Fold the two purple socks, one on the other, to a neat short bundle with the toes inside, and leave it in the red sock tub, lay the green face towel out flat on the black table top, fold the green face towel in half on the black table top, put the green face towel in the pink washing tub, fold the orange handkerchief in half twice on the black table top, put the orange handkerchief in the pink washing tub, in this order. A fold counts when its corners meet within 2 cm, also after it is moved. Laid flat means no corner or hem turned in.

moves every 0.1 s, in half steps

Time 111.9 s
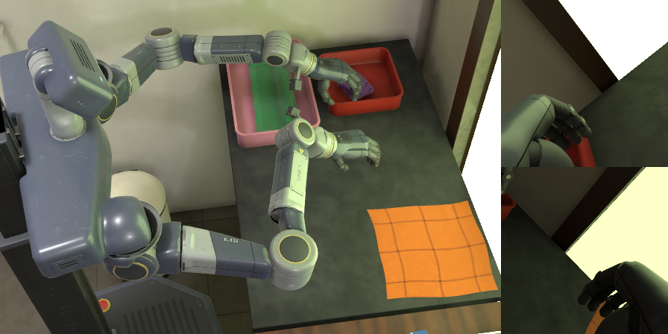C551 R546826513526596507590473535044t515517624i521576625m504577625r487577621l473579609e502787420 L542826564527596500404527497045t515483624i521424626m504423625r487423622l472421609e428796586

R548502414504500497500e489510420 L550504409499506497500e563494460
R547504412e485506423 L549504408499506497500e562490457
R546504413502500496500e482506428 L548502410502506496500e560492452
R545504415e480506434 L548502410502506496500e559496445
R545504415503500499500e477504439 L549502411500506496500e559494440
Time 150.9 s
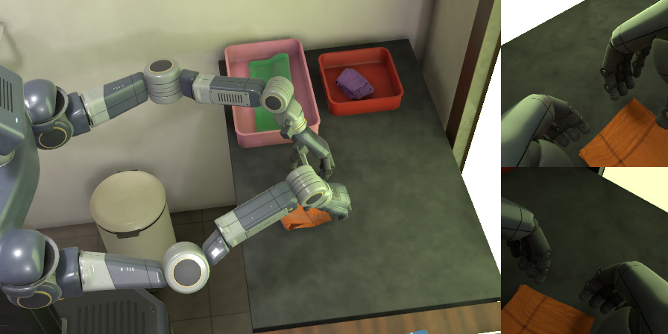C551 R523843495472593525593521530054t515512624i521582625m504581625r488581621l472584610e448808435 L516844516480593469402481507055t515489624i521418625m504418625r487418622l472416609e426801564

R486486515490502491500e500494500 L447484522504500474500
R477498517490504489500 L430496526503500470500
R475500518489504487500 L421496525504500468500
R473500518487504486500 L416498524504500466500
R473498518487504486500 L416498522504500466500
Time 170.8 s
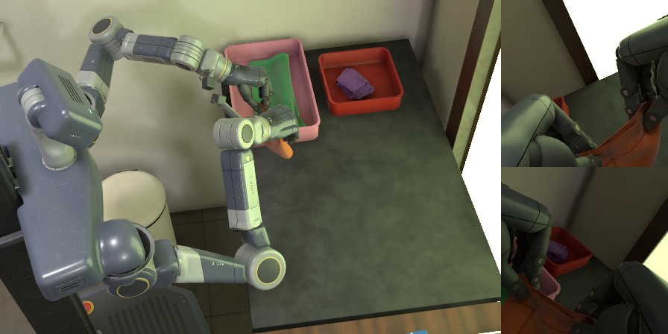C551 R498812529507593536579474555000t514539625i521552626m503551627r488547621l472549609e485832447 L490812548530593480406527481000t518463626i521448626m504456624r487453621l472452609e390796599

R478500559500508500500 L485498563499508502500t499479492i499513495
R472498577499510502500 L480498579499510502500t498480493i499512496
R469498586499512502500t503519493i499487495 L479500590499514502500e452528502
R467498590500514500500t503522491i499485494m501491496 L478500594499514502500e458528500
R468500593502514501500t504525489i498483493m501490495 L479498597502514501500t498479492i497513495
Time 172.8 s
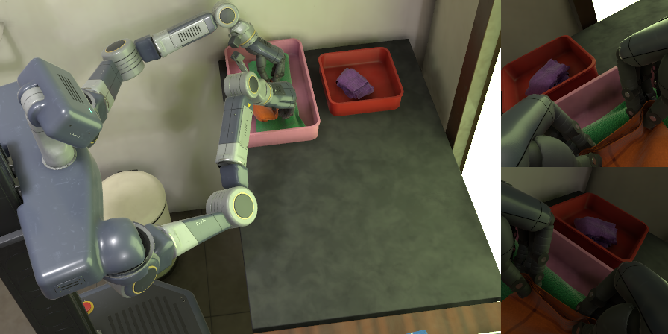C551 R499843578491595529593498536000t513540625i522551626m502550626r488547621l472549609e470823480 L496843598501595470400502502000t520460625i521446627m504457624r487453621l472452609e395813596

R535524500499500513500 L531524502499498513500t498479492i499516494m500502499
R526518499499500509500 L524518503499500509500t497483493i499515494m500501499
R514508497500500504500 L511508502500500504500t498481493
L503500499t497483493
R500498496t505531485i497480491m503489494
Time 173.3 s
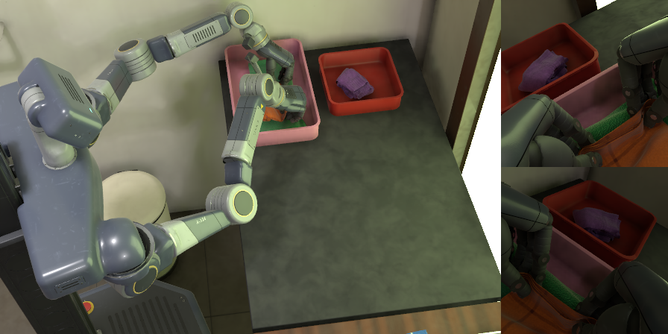C551 R504846579485595528593504536000t513540625i522551626m502550626r488547621l472549609e470821481 L500846599495595468400496502000t520460625i523445627m504456624r487453621l472452609e404811594

Rt504523491i498484494m503491496
Rt503518493i498487495m503492496 Lt496484494i497515495m500501500l500499500
R501498498t503510496i500495498m502499498r499506501l499506501 L501496498t496492496i498507497m500494501r500494501l499495501
R502496497t503494499i502510501m501514501r499513501l498514502 Lt495507499i499493499m499479503r500487501l498484501
R504494498t502483500i500518501m501518500r499523501l500521501 L503494499t495517500i500486499m499476503r499478501l500478500
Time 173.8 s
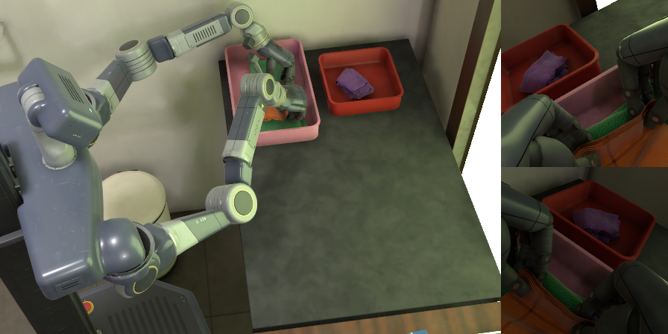C551 R504846579485595528593504536003t514537624i521553626m504557627r487555622l470558610e470821481 L501846599496595469400496502003t517462624i521443626m503445626r487445622l471442610e404811594

R505492496t502482500i500521500m501520499l501518500 L504492500t496520500i500484499m500476501r500484500
R505482499m500511498r501510499 L508482498i500486499m501488499r501491499l501491499
R510468499t500494500i500508498m500506499r501506499l501506499 L511468497t500506500i500494500r501493499l501494499e516474496
R512448500t500499500 L512448496i500498500
R511432497 L510430499
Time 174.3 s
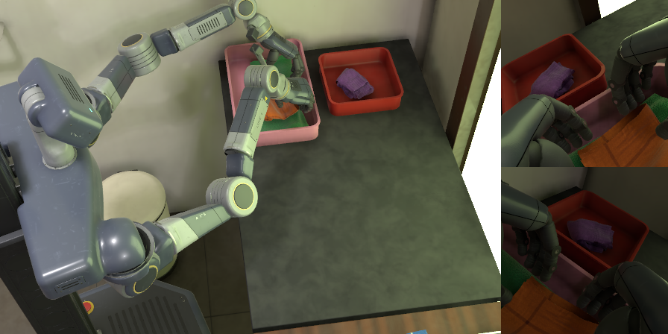C551 R507837579485595528593504536036t515521625i521572625m504572626r488572622l472574609e470816482 L504837599495595469400496502036t515479624i521428626m504428625r488428622l472426609e408806593

R501414491 L500414496
R488410481499500497500e509456501 L487410490502500497500
R477432453498500492500e523496477 L471432482506500494500
R468462425497500486500e533536457 L460460478509498489500
R464480408495500485500e535548446 L455476473510498487500e430510523
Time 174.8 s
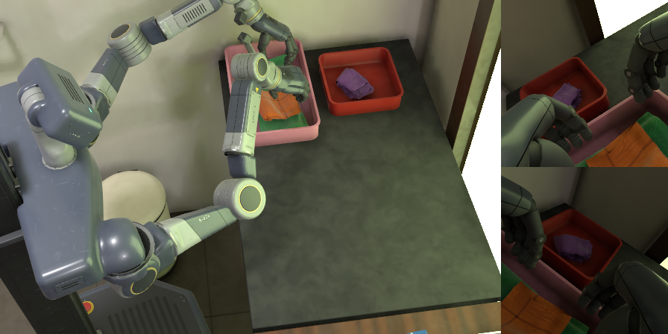C551 R503821567493596527593497536036t516521625i521573625m504573626r488573622l472574609e475813478 L498821596502596474400502501036t515479624i521428625m504428625r488427622l472425609e402799596

R463484403493498484500 L453478469510498487500
R462484400493498484500 L451478468510498487500
R462484400493500484500 L450478470511500486500
R461484402493500484500 L451478468511500486500e438512507
R461484402494498483500 L451478468510498487500e441504504
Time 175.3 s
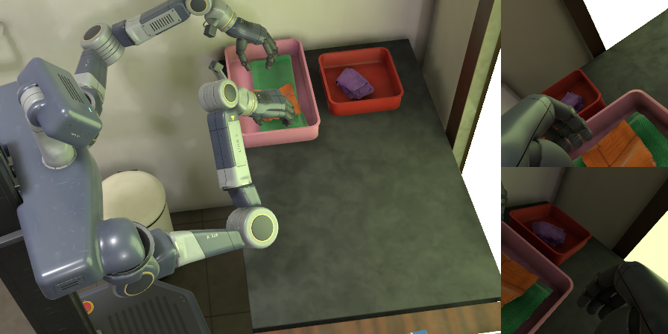C551 R493816541508597522592484537036t515521625i521573625m504573626r488573622l472574609e482822465 L485815589515598484401515500036t515479624i521428625m504428625r488427622l472425609e383802599

R460482399494498483500 L451480468510498487500e441504502
R461482402495500485500e537474443 L451480468511498486500
R461480402495500485500e562410409 L450478470511498486500
R462482400493500484500e559372393 L453478469510500487500
R464486404492500486500e536374405 L455480470510500487500
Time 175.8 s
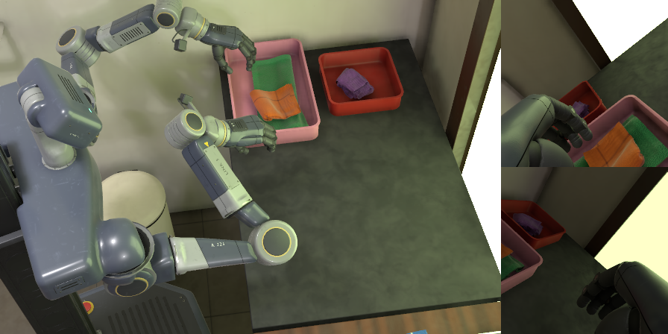C551 R483811515524596518588471538036t515521625i521573625m504573626r488573622l472574609e493808446 L473809581528596494404528501036t515479624i521428625m504428625r488427622l472425609e367804599

R466488412494500487500e516392419 L458482473509498489500
R471490429495500490500e505416438 L466486479508498491500
R479492445495500492500e499442455 L474488485506500494500
R488496469498500496500e498464473 L486492489502500497500
R496498488e500490488
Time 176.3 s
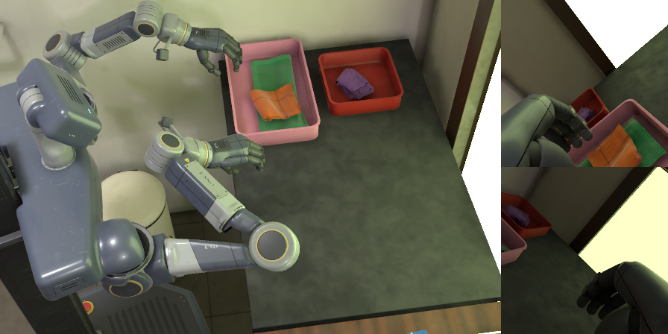C551 R478809501531594515585465539036t515521625i521573625m504573626r488573622l472574609e495788431 L466806577534594499406534501036t515479624i521428625m504428625r488427622l472425609e359805597

Re499498497
L498500499
L498500499
L512502507500500504500
L529506518501498510500
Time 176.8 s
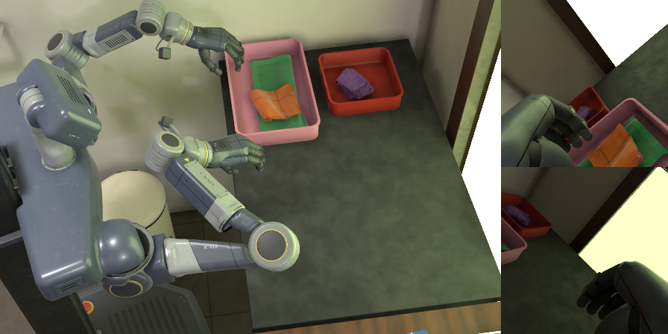C551 R478809501531594514585466540036t515521625i521573625m504573626r488573622l472574609e495787431 L468807579532595499405532501036t515479624i521428625m504428625r488427622l472425609e360805597

R499500497 L548512529501496517500
L562516537499494521500
Re500502500 L571518545500494523500e584458508
L576522548501494526500e595454501
L578524549501494526500e602460494
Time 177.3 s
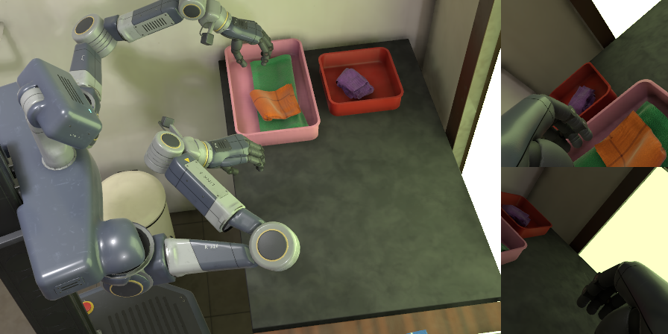C551 R478809501531594514585466540036t515521625i521573625m504573626r488573622l472574609e495788431 L486813591510599499401510496036t515479624i521428625m504428625r488427622l472425609e380795600

L578530549500492528500
L576536548499492529500
L575542545500494531500
L568544538500494528500
L556542531500494523500
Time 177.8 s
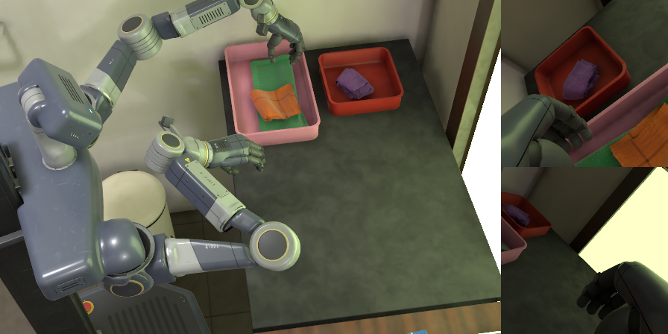C551 R478809501531594514585466540036t515521625i521573625m504573626r488573622l472574609e495788431 L505824603483599497402483490036t515479624i521428625m504428625r488427622l472425609e411790591

L541534525500496519500
L529526518501498514500
L516514508502498508500
hold
L497500501
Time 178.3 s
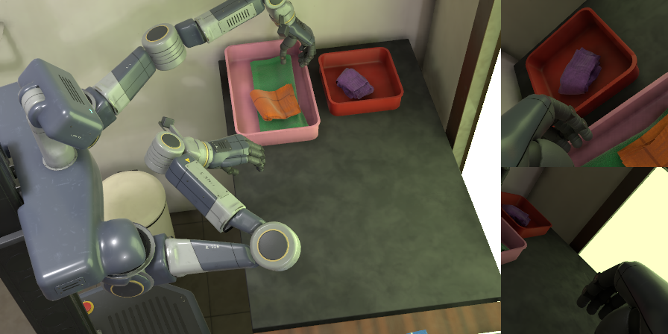C551 R478809501531594514585466540036t515521625i521573625m504573626r488573622l472574609e495787431 L510828606474597497404474488036t515479624i521428625m504428625r488427622l472425609e428788579

hold
L497500498
L487488490500500496500
L474474482500502488500e441500548
L458460477501504482500e416498559
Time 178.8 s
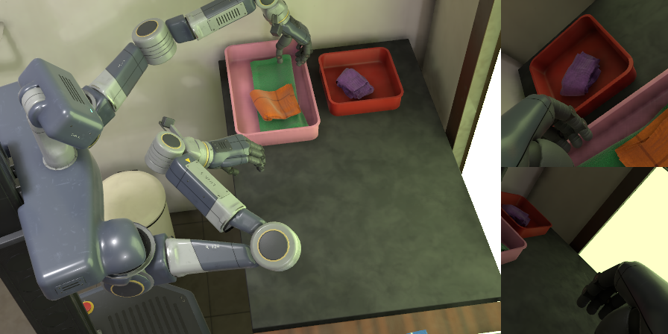C551 R478809501531594515585466540036t515521625i521573625m504573626r488573622l472574609e495787431 L508826605478597497403478489036t515479624i521428625m504428625r488427622l472425609e421788585

L448450471503504476500e405500557
L438446460502506473500e390508551
L427448451501508471500e385512543
L418454446501508468500e382524534
L414462441500508469500e382530522
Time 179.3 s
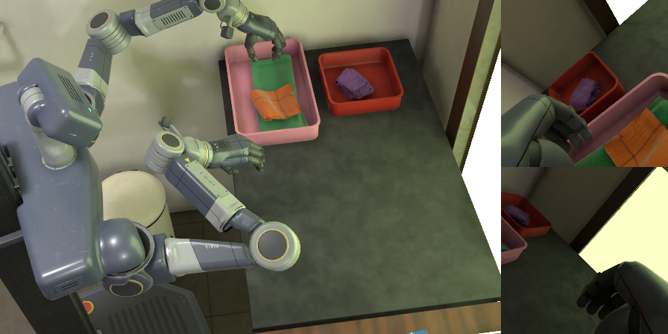C551 R478809501531594514585466540036t515521625i521573625m504573626r488573622l472574609e495787431 L491813595504600501400504494036t515479624i521428625m504428625r488427622l472425609e390791598

L414472441499508471500e391536511
L417478441500508472500e400546503
L425482446499508474500e413544494
L436486455499506478500
L451490466500504484500
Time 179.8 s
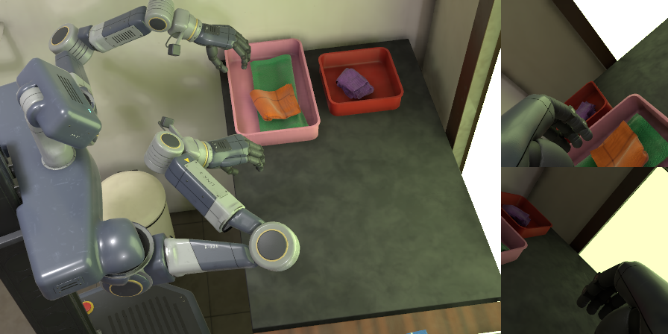C551 R478809501531594514585466540036t515521625i521573625m504573626r488573622l472574609e495788431 L471808581529596500404529500036t515479624i521428625m504428625r488427622l472425609e363801598

L464492474500504488500
L480496483
hold
hold
hold
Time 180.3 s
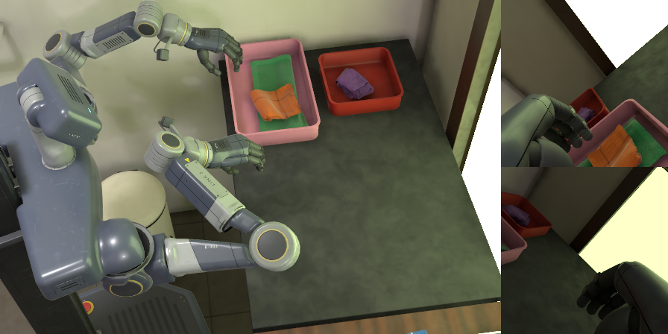C551 R478809501531594514585466540036t515521625i521573625m504573626r488573622l472574609e495787431 L466807577534594500406534501036t515479624i521428625m504428625r488427622l472425609e358805597

hold
hold
hold
hold
hold
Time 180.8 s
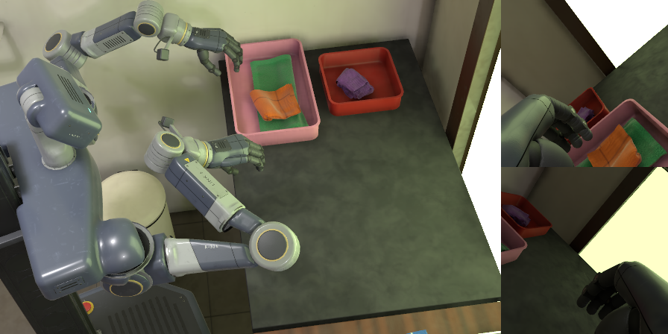C551 R478809501531594514585466540036t515521625i521573625m504573626r488573622l472574609e495787431 L466807577534594499406534501036t515479624i521428625m504428625r488427622l472425609e359805597

hold
hold
hold
hold
hold
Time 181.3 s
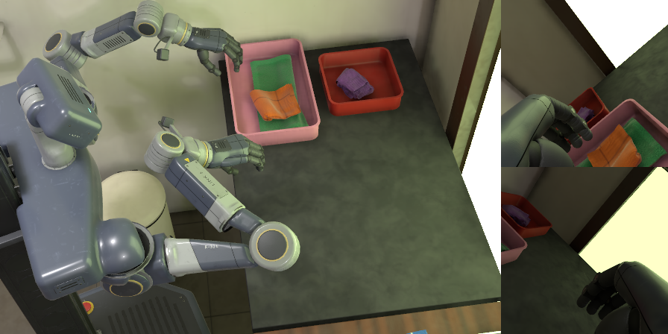C551 R478809501531594514585466540036t515521625i521573625m504573626r488573622l472574609e495787431 L466807577534594499406534501036t515479624i521428625m504428625r488427622l472425609e359805597

done
